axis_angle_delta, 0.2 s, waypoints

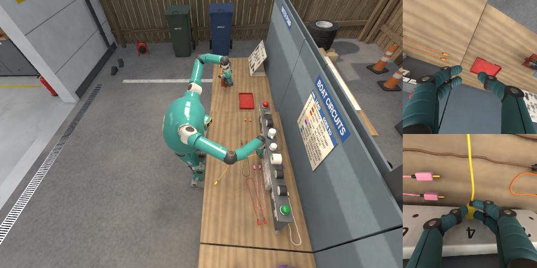R 582 -182 865, 15 11 -98, -17 98 9, 7, tips 0 -11 144, 12 13 146, -12 13 146. L 337 370 1155, 21 7 -97, -35 94 -1, 28, tips 0 23 145, 12 -22 146, -12 -22 146. Base. Camera 260 -1024 2197, -10 61 -78, 99 7 -7

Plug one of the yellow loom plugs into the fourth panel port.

right position: 0.0 0.1 0.0; rotation: 0.57 0.77 -0.31 0.5; gripper: 0.0; thumb: 0.0 2.6 -1.6; index: 0.0 -2.2 -1.1; middle: 0.0 -2.2 -1.1
left position: 0.0 0.0 0.0; gripper: 2.9; thumb: 0.0 0.0 -0.1; index: 0.0 0.0 0.0; middle: 0.0 0.0 0.0
base: -0.1 0.0 0.0
